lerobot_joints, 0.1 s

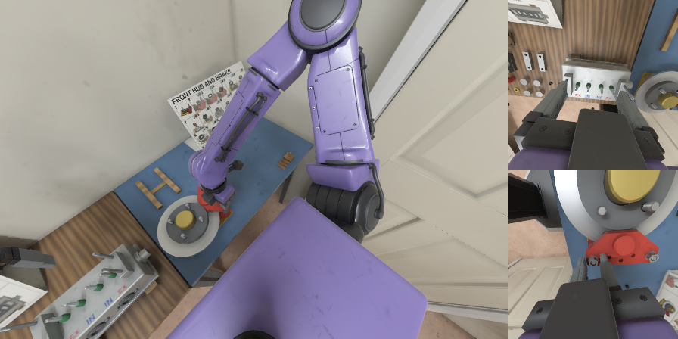R joints 143 26 33 136 -54 -49 -12, 336 -138 120, 0 0 -100, 98 18 0, 26. L joints 164 -7 -10 115 28 -60 0, 448 286 244, 0 0 -100, 0 -100 0, 94. Torso joints 756. Base. Head -46 56. Camera 100 -51 659, 39 -40 -83, -72 -70 0
{"right_j1.pos": 142.5, "right_j2.pos": 25.8, "right_j3.pos": 32.7, "right_j4.pos": 136.2, "right_j5.pos": -54.2, "right_j6.pos": -49.0, "right_j7.pos": -11.8, "right_grip.pos": 28, "left_j1.pos": 163.9, "left_j2.pos": -6.9, "left_j3.pos": -10.3, "left_j4.pos": 114.6, "left_j5.pos": 28.2, "left_j6.pos": -59.9, "left_j7.pos": 0.2, "left_grip.pos": 100, "t1.pos": 755.7, "forward.pos": 0.0, "left.pos": 0.0, "turn_left.pos": 0.0, "pan.pos": -45.8, "tilt.pos": 56.2}

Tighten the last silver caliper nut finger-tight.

{"right_j1.pos": 137.0, "right_j2.pos": 32.3, "right_j3.pos": 37.3, "right_j4.pos": 136.1, "right_j5.pos": -58.4, "right_j6.pos": -57.1, "right_j7.pos": -40.9, "right_grip.pos": 27, "left_j1.pos": 163.9, "left_j2.pos": -6.9, "left_j3.pos": -10.3, "left_j4.pos": 114.6, "left_j5.pos": 28.2, "left_j6.pos": -59.8, "left_j7.pos": 0.2, "left_grip.pos": 100, "t1.pos": 756.3, "forward.pos": 0.0, "left.pos": 0.0, "turn_left.pos": 0.0, "pan.pos": -45.7, "tilt.pos": 56.2}
